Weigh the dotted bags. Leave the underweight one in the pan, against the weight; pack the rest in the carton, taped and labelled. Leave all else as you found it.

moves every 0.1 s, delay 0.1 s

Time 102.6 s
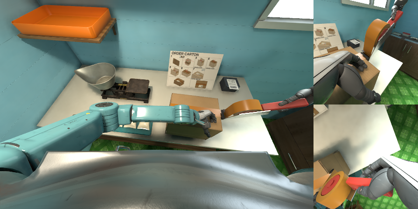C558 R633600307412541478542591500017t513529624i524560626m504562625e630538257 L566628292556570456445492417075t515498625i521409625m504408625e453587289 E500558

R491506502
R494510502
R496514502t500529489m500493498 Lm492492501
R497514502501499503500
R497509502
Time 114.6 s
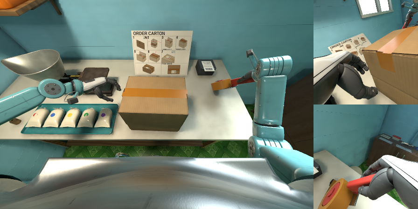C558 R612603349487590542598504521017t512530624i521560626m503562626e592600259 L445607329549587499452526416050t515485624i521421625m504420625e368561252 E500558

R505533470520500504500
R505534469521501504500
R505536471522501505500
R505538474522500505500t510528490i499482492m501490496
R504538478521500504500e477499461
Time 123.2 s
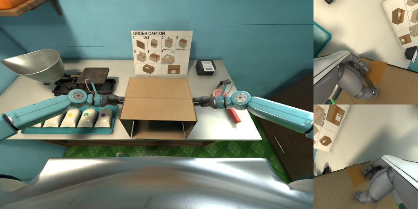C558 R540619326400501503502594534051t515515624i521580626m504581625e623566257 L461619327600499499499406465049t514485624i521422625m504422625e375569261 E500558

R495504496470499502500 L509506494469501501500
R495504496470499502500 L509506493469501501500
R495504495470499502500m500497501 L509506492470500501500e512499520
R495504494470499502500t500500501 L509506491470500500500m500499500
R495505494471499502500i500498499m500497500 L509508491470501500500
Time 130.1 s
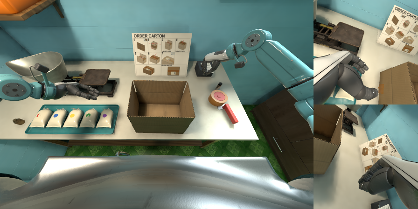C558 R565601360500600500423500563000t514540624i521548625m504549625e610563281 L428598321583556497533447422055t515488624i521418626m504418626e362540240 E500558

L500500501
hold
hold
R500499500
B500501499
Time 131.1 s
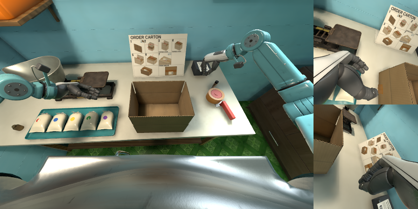C558 R565602360500600500423500563000t514539624i521548625m504549625e607567281 L427599321583556497533447422055t515488624i521418626m504418626e362540241 E500558

Rt500503498 B491551434
B491554431
Ri500502500 B491553432
Ri500502500 B492549437
Ri500502500 B492542446
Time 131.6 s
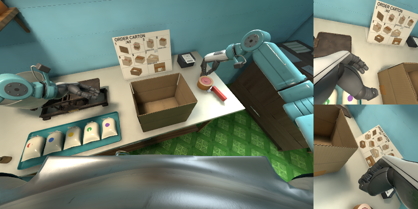C558 R565601360500600500423500563000t514539623i522548625m504549625e608567281 L428599321583556497533447422055t515488624i521418626m504418626e363540241 E500559

B493533457
B496523470
B498511484
hold
hold
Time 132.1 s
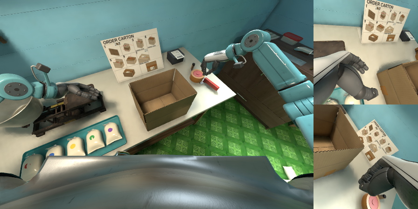C558 R565601360500600500423500563000t514539623i522548625m504549625e608567281 L428599321583556497533447422055t515488624i521418626m504418626e363540241 E500559

hold
hold
hold
hold
hold
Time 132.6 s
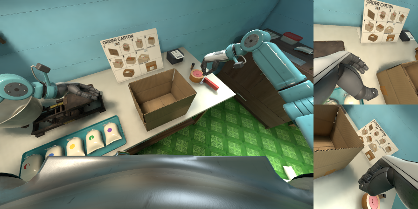C558 R565601360500600500423500563000t513539623i522548625m504549625e608567281 L428599321583556497533447422055t515488624i521418626m504418626e363540241 E500558

E509499
E533498
E566497
E597495
E618494
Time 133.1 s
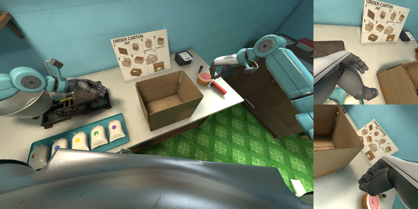C558 R575602354500600500428500569000t513539623i522548625m504549625e611567272 L435599327582556491527447419055t515488624i521418626m504418626e364541251 E505558

E625494
E616495
E592496
E557497
hold
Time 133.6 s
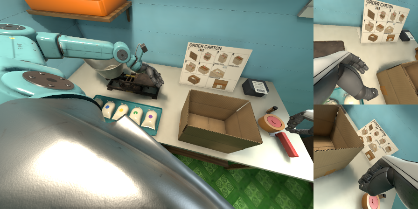C556 R632602286500600500482500598000t513539623i522548625m504549625e613568198 L502599345561556444474447419055t515488624i521418626m504418626e401541326 E540557

hold
hold
hold
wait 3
L501500499
L504499497501502499500
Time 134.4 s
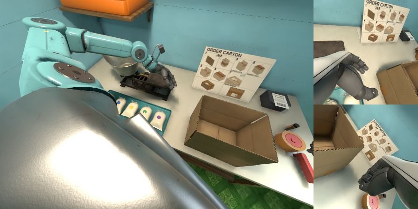C556 R638602266500600500496500600000t513539623i522548625m504549625e608568181 L519599343553556436463447424055t515488624i521418626m504418626e415541339 E549556

L509499494503505498500
L513498491504508497500
L517497488505510495500
L521496485506511494500e511518505
L523495482507512492500e512523504
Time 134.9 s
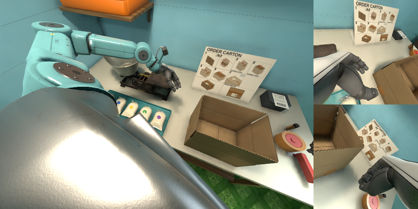C556 R638602266500600500496500600000t513539623i522548625m504549625e608568181 L524599339548557434452454425055t515488624i521418626m504418626e418545340 E549556

L524494481508513490500e513527502
L526491482509513488500e514532500
L525489483510511487500e514535497
L523488486510509486500e512538493
L520487491511507485500e511540488
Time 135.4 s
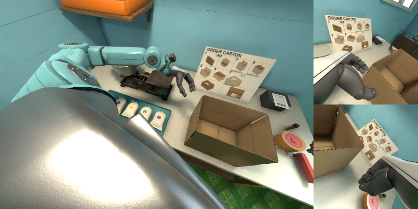C556 R638602266500600500496500600000t513539623i522548625m504549625e608568181 L537594329544559432429477434055t515488624i521418626m504418626e425561341 E549556

L516487498511503484500e508542482
L510488506511499484500e505544475
L503491515512495486500e502544468
L494497524512490488500e499542462
L483504532512486491500e495538456
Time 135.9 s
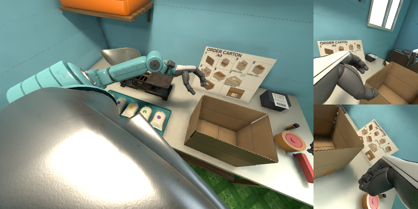C556 R638602266500600500496500600000t513539623i522548625m504549625e607568181 L545588331558559444425512435055t515488624i521418626m504418626e429583330 E549556

L471512539512483495500e493534451
L458520543512480500500e491529447
L445528543510477505500e489524444
L432535539509476509500e488517442
L421540533508476514500e488510441
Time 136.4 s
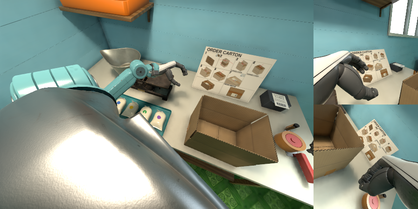C556 R638602266500600500496500600000t513539623i522548625m504549625e607568181 L527596353574564480451532419055t515488624i521418626m504418626e424600303 E549556

L412541524506476518500e489504442
L406540514505477520500e490499444
L404537505503479522500e491495447
L405532496501481523500e493492452
L409525488500483522500e495489457
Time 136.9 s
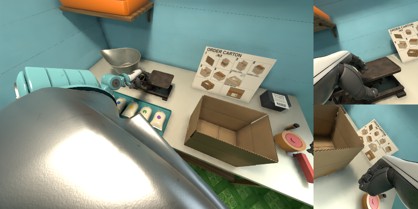C556 R638602266500600500496500600000t513539623i522548625m504549625e608568181 L477618366550585516478531407055t515488624i521418626m504418626e418602272 E549556

L417518482499486521500e497488462
L428512480498488519500e498488468
L440508480497490516500e499490475
L453504483497492513500e500492481
L467501487498495509500e501494487
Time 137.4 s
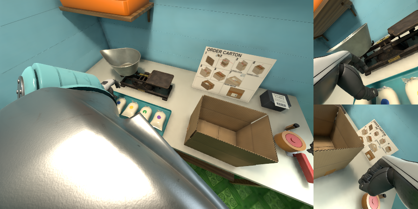C556 R638602266500600500496500600000t513539623i522548625m504549625e608568181 L432628357511597522493523403055t515488624i521418626m504418626e415595252 E549556

L482500492499497506500e501497493
L494501497e500499498
L499500500
L500500501
hold
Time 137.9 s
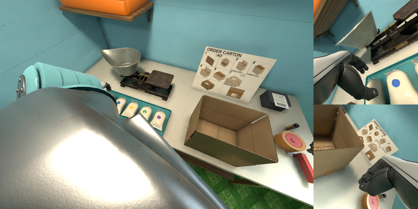C556 R638602266500600500496500600000t514539623i522548625m504549625e607568181 L422628353501598521496521402055t515488624i521418626m504418626e415593248 E549556

L498501501500499500500
L480502507500494500500
L459504514500487500500
L448505517500483500500
L446505517500483500500
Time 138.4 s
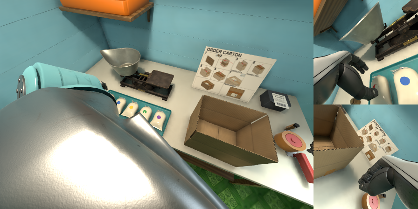C556 R638602266500600500496500600000t514539623i522548625m504549625e607568181 L416629355499598521502521402055t515488624i521418626m504418626e414594251 E549556

L447505518500483500500
L446505518500482501500
L446505518500482501500
L449504517500483501500
Rt501503500i500501500 L467503511501489501500
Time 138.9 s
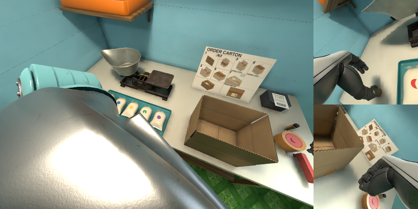C556 R638602266500600500496500600000t514539623i522548625m504549625e608568181 L384632366493598519537520409055t515488624i521418626m504418626e412596265 E549556

L487501504
hold
hold
L501520498
L502539497t500497500i500503500m500503500
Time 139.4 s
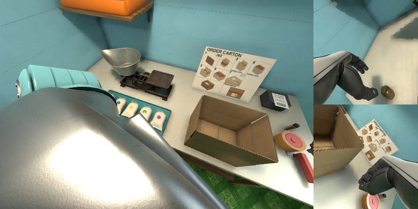C556 R638602266500600500496500600000t513539624i521548625m504549625e607568181 L375633369490598519545521413055t515488624i521418626m504418626e411596270 E549556

L502544496t501496500i500502500m500501500
L501541497500500500500t501490499i500505499m500503499
L500536498t500498500i500502500
L501528500t500494499i500505499m500504499
Ri501502500 L500515500t500503500i500499500m500501500
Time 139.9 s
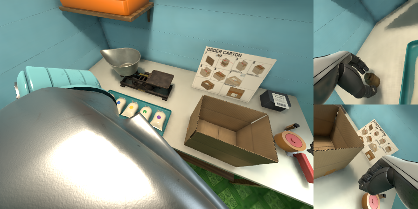C556 R638602266500600500496500600000t513539624i521548625m504549625e608568181 L375654367490598519545521413045t516481624i521422625m504421625e417601271 E549556

hold
L500502499t500505501
Ri500502500 Lt500500501i500503500m500502500
Lt500494501i500509500m500508500
Lt500491500i500512500m500511500
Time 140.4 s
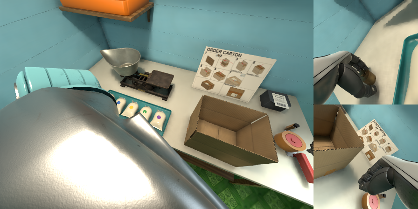C556 R638602266500600500496500600000t514539624i522548625m504549625e607568181 L375657368490598519545521413042t515480624i521423625m504423625e417601272 E549556

Lt500501500i501500500m500501500
Lt500497499i500500499
Lt501488497i500505498m500499499
Lt502479494i499513497m500505498
Lt502480494i499512497
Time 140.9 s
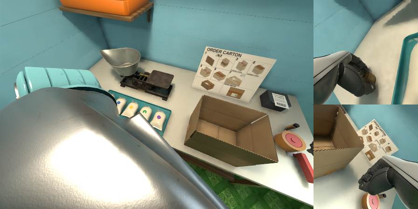C556 R638602266500600500496500600000t514539624i522548625m504549625e607568181 L375658367490598518545521413030t516473623i521429625m504428624e417601272 E549556

Ri501502500 Lt501486497i500512498m500505500
Ri501503500 Lt501488497i500512498
hold
Lt501487497m500504499
Lt501485496i499513497m500506498
L500498500
Ri500502500 L500481500
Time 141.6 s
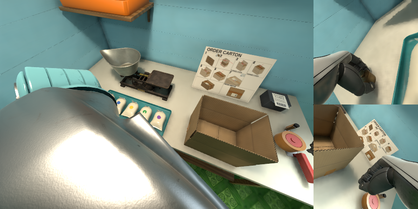C556 R638602266500600500496500600000t514539624i522548625m504549625e607568181 L375657367490598519545521413028t516472624i521430625m504430625e417601272 E549556

L500460500
L506449500500501500500t501481495i499513497
L514449499500503500500t501482495i499512497
L531457499500508500500t502480494i499513497
L548466498500513500500t502478493i500515496m501506498
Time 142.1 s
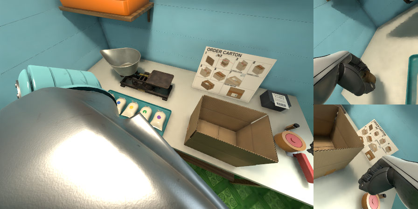C556 R638602266500600500496500600000t514539624i522548625m504549625e608568181 L380636367491598519542521412028t515473624i521431625m504430625e414598267 E549556

L558473497500515500500
L561476496500516500500
L562478497500517499500t502479493i499514496
L563478497500517499500
L564479497500516500500
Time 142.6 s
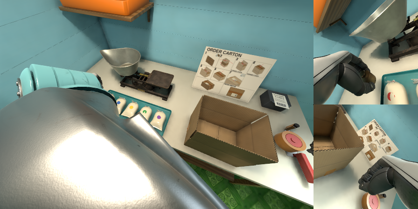C556 R638602266500600500496500600000t514539624i522548625m504549625e608568181 L408623365496598521519521404027t515473624i522431625m504430625e414597261 E549556

L564480498500516500500
L564483499500515499500t502480494i499513496
L565487499499514499500e502505522
L566491499499513499500e506508526
L566494500500512499500e513512530
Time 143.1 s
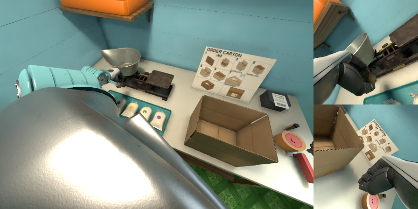C556 R639602266500600500496500600000t514539624i522548625m504549625e608568181 L447614364502598520489521403027t515473624i522431625m504430625e415599268 E549556

L566496502500511500500e519514533
Ri501503500 L565497504500510500500e524513537
L562498513500508499500
L557500524500505499500
L551500534
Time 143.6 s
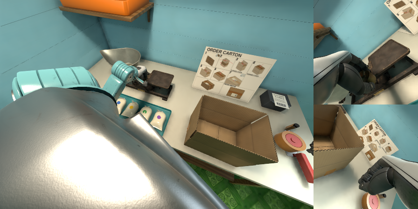C556 R638602266500600500496500600000t514539624i522548625m504549625e608568181 L482612368506598520472520406027t515473624i522431625m504430625e426606287 E549556

L545502539t503480494m500505499
Ri500502500 L539508538
L532515533501501499500
L519525519
L506531507
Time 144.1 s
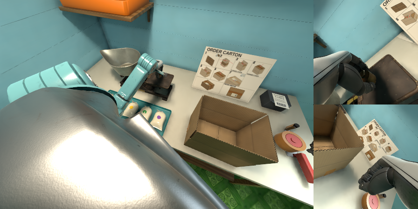C556 R638602266500600500496500600000t514539624i522548625m504550625e607568181 L503618386506598520471521407027t516473624i522431625m504430625e445606307 E549556

L500527500
L499520499t502485496i499509498m500504499
L500512499t501495499i499503499m500501499
Lt500501500i500499500m500499500
L499508500t500502500
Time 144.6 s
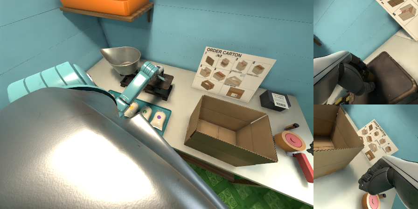C556 R639602266500600500496500600000t514539624i522548625m504550625e608568182 L504626387507598521471522407029t515472624i522429625m504429625e446608305 E549556

Lt500503501i501500500m500499500
Lt500504501i500499500m500498500
Lt500510501i500495500m500495500
Lt500516501i499490500m500490500
Lt500518501m500493500
L499508499499500501500t500520501i499497500m500498500
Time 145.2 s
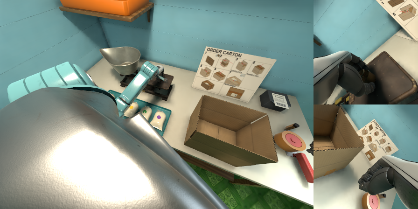C556 R638602266500600500496500600000t514539624i522548625m504550625e608568182 L504626388507598521471522407036t516474623i522423625m504423625e446608304 E549556

L499508498t500521501i500501500
Lt499521501i500502500
Lt499521501
Lt499520500
Lt499520500
